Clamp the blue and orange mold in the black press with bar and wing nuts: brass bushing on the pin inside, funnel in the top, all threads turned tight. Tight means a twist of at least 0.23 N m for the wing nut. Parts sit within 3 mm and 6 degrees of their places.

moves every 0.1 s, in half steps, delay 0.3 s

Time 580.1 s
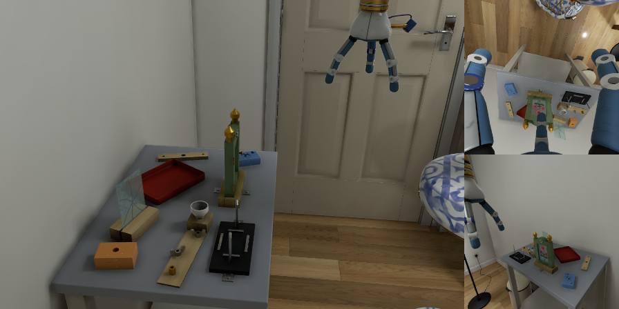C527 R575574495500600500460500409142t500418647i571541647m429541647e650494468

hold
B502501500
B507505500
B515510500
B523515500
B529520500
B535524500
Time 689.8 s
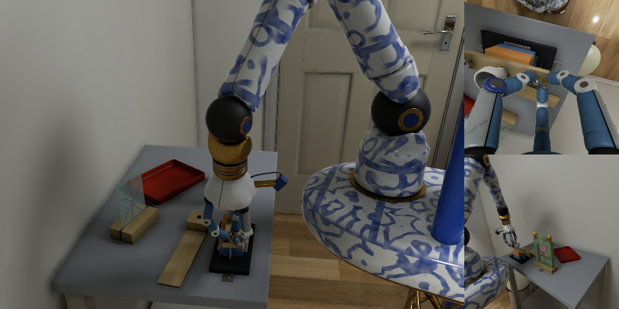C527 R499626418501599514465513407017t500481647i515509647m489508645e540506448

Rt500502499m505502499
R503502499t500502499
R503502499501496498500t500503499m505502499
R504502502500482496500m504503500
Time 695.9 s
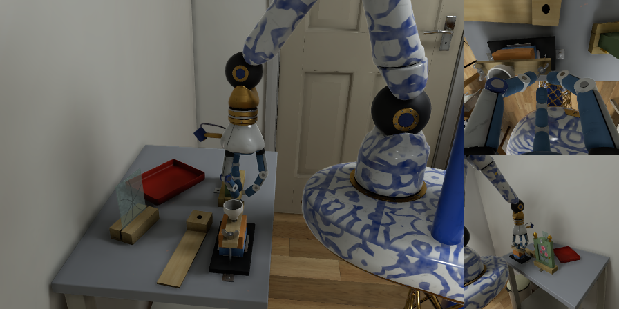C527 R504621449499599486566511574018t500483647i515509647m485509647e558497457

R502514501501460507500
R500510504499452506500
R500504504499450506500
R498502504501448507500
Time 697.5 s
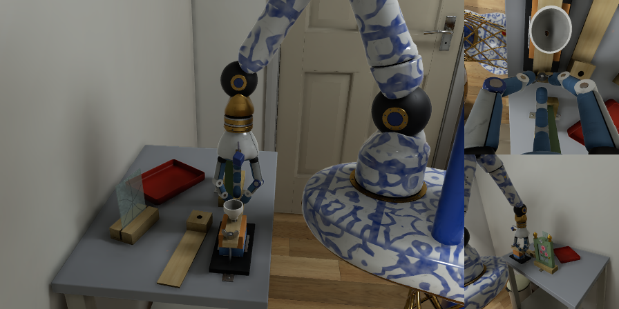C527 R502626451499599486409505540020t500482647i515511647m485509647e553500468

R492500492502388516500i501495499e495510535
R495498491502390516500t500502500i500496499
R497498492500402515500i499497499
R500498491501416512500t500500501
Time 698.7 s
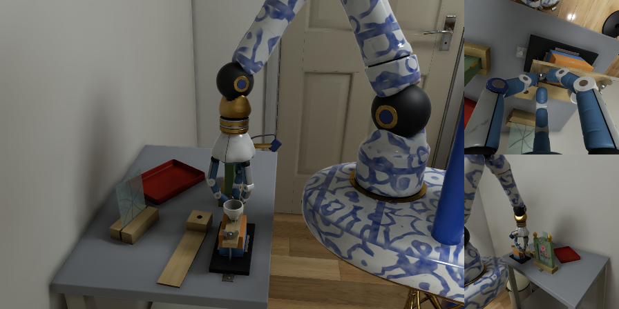C527 R499626448498599486465486407017t500485646i516506647m485509647e551504480

R500492500500524496500t500495501i503504501m497501500
R500488500t500490501i509506501m492504500
R500482500500508500500t500486501i513508501m488507500
R500474500500502500500t500485500i515509500m486508500
R500464500
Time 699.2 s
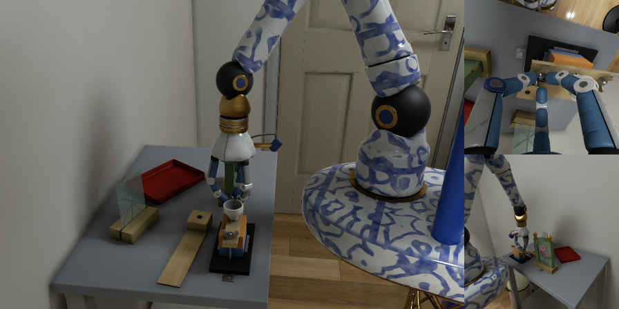C527 R499625448499599486457487411018t500482646i514508646m485509647e552504480

R500458496
R500456491503500499500i502501500
R501462478505500498500
R502470466509500500500
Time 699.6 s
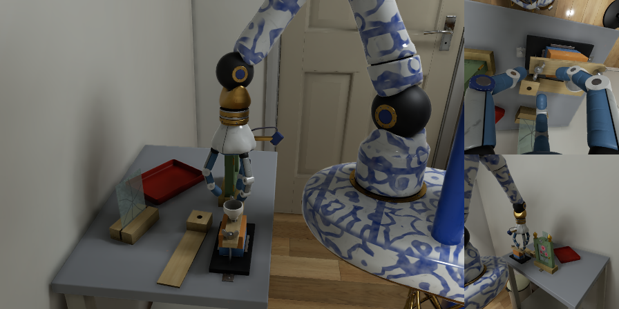C527 R499620448499599486454487412051t500466647i529517646m471516647e556501477

R502482457512500499500
R500490450513500499500
R501502454512500499500
R500510465508500497500
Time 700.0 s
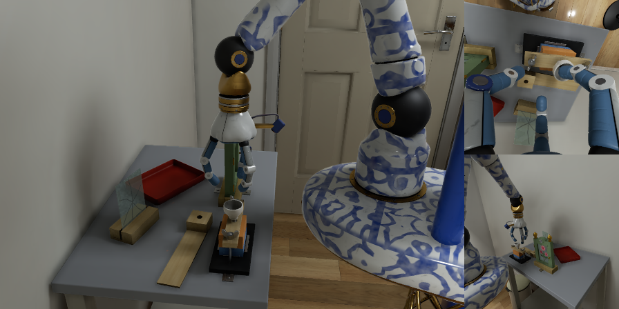C527 R500612444499599490454491412055t500464647i531518646m469518647e560498471

R501514478505500498500
R499512487
hold
hold
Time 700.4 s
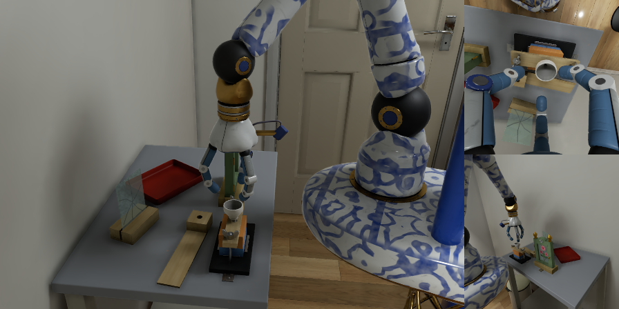C527 R500612436500600498454499411055t500464647i531518646m469518647e556499467

hold
R502510501
R500522500
R500528500
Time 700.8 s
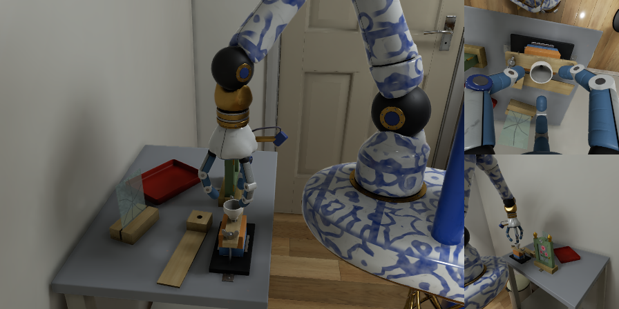C527 R500614434501600499454500411055t500464647i531518646m469518647e554500467

R500530500
R500528500
R500524500
hold
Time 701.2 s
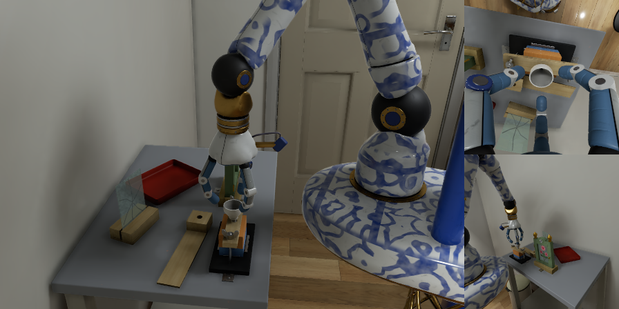C527 R500617434501600499454500411055t500464647i531518646m469518647e551501467

R502504501
hold
Rt500506500i496497500m505497500
Rt500511500i491495500m510494500
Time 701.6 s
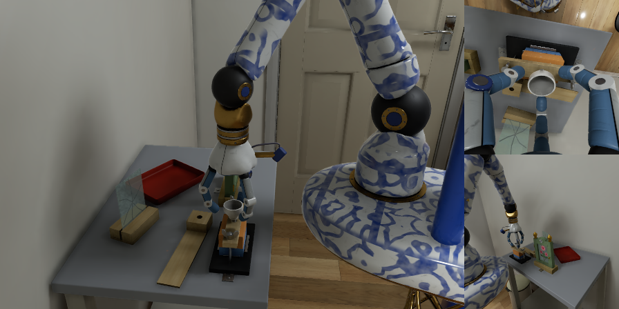C527 R500622434501600499454500411055t500464647i531518646m469518647e548503468

Rt500512500i490494500m510494500
Rt500502499i497499499m503498499
Rt500506498i493496498m507496497
Rt500508497i490494496m511494495
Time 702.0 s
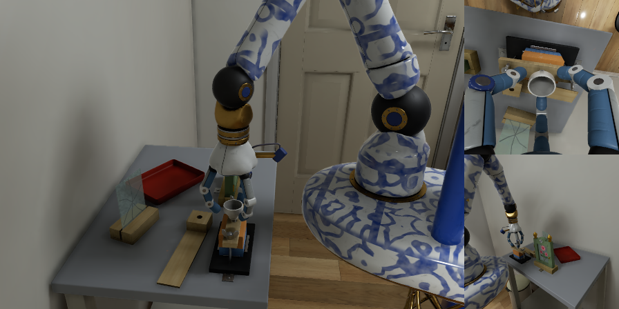C527 R500622434500600499454500411046t500470647i528516646m473516647e548503468

Ri491495497m510495497
Ri491495497m509495497
hold
hold
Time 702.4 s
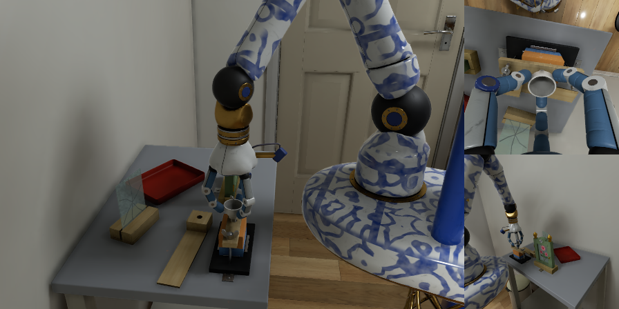C527 R500622434500600499454500411034t500475646i522513646m478513646e548503468

Ri490495496m509494496
R497498501
R497496503499502502500t500507497m510494496
hold
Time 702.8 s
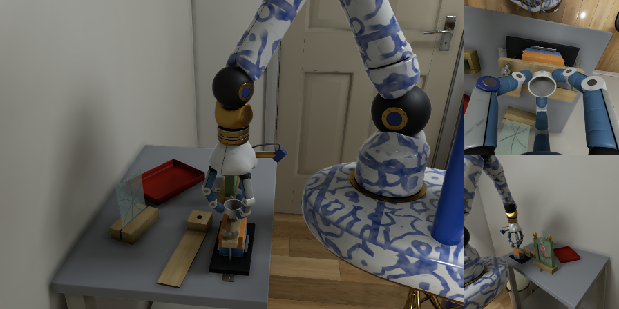C527 R500622434500600499454500411034t500476646i522513646m478513646e548503468

Rt500508497
R500502500
R500504500
R500504500
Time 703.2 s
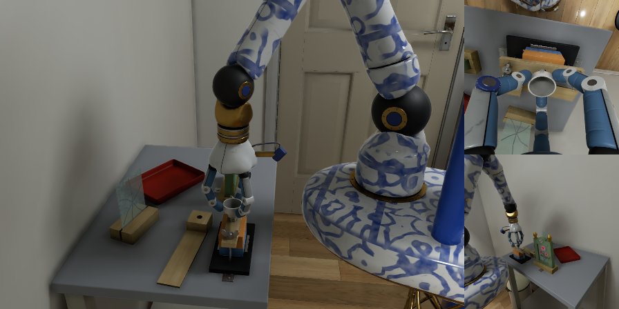C527 R500622434500600499453499412034t500476646i522513646m478512646e548502468

R500506500
R500508500
R500510500
R500508500
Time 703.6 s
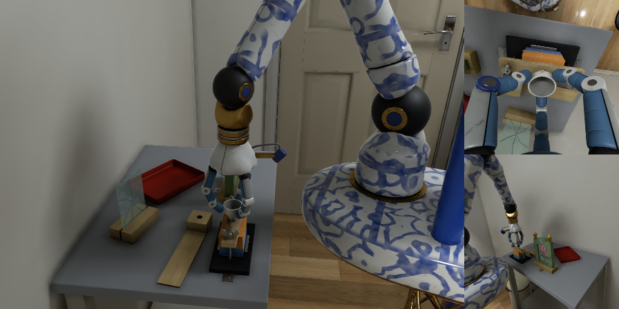C527 R500622434500600499453499412034t500476646i522513646m478512646e548503468

R500506500
hold
hold
Rt500506498i492496497m508496497
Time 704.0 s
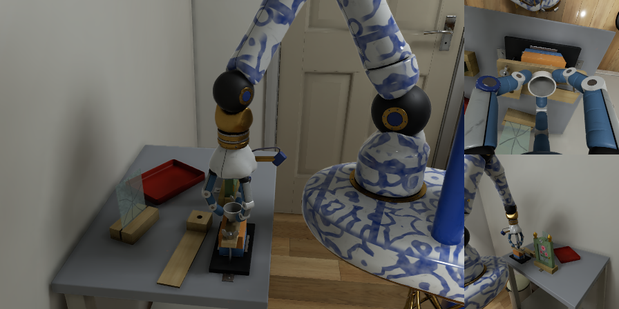C527 R500624434500600499453499412034t500476646i522513646m478512646e546503468

Rt500502499i497499499m503499499
Rt500499500i501500500m499500500
Rt500499500i501501500m499501500
Rt500498500i501501500m498501500
Rt500498500i502501500m498501500
Rt500494500i504503500m495502500
Ri504503500m496502500
Rm497502500
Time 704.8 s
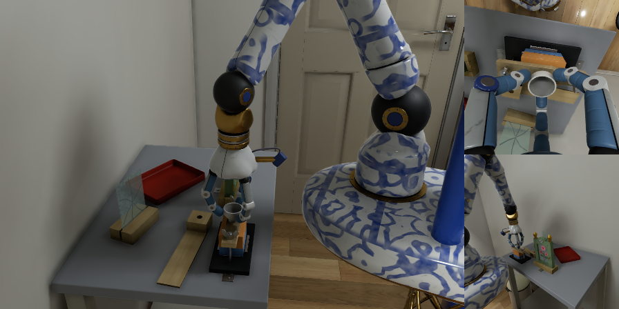C527 R500624434500600499453499412038t500473646i524514646m477513646e546503468

hold
Rm499501500
hold
hold
R500490500
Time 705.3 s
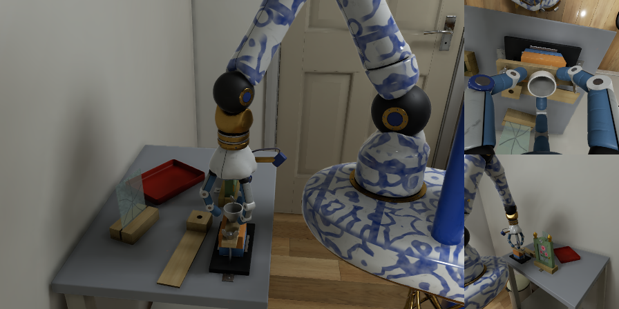C527 R500625434500600499453499412049t500468646i528517646m472516646e546503468

R500480500t500502500i499499500m502499500
R501466503500498500500t500507500i494496500m507496500
R502458505498494499500t500511500i491494500m510494500
R501462513497486501500t500511500i491494500m510494500
R503476523496478500500i493496500m506497500
R504492535493468501500t500502499i496498498m504498498e518498532
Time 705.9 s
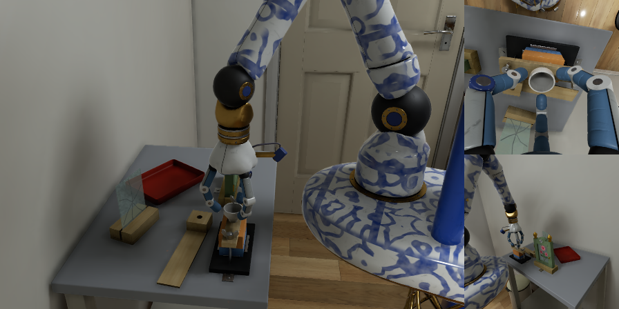C527 R500621434500600499453499412045t500470646i527516646m474515646e549502468

R504504545490458502500t500501500i499500500m501499500
R504514550489454504500t500499500m500500501
R504520550491454505500t500503499i497498499m503498499
R505520544493460506500t500506498i492495497m508496496
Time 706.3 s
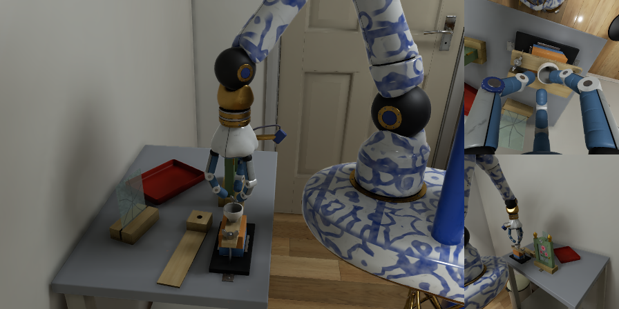C527 R500615439499600496467496406024t500481646i518510646m483510646e556500471

R504518535494468504500t500502501i497498501m502499500
R503516523495478502500t500499500i500500501m501499500
R501512513497486501500t500498502i503502502m497502503
Rt500501500i499499499m501500500
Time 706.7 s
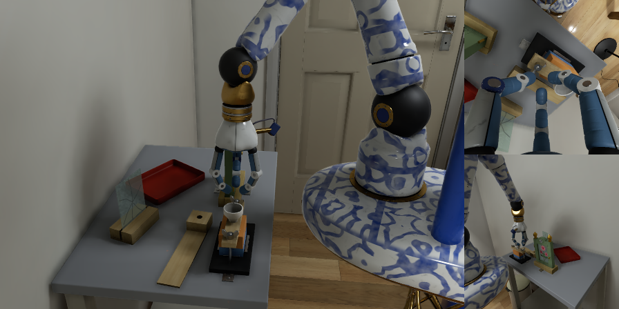C527 R501619448498599489498489401018t500483645i515508645m486508645e557502481

Rt500505498i494496497m505497497
Rt500501500i499500500m501499500
Rt500499501i502501501m498501501
R500500500500496500500
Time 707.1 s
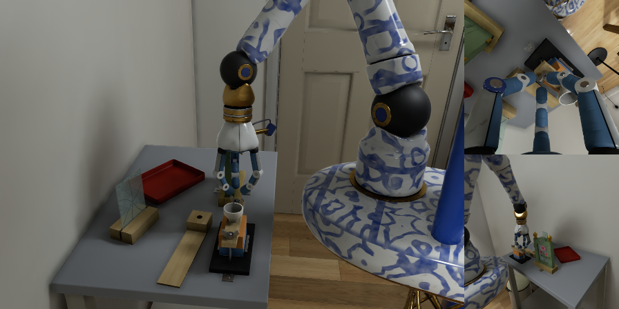C527 R501621452499599486510486402018t500483646i515508646m486508646e557504487

R500500500501480503500i502501501
R498500499501462507500
R498498499501454507500
R496500498499456506500
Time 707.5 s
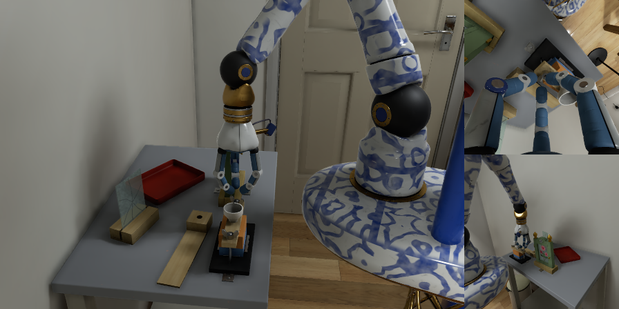C527 R501621452499599486511486402016t500484646i514508646m487508646e557504487

R498508499500474504500
R501518498500496500500
R502520496501514498500
R501518498500528496500
